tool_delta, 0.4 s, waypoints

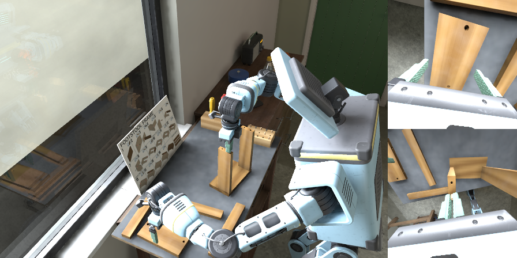R 111 949 1057, 0 100 0, 44 -1 90, 6. L -163 1172 833, 0 100 -1, 48 0 88, 110. Base. Camera 2078, -2 62 78, 100 4 0

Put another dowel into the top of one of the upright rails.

R501500518501500500494 L500500499 B500500500
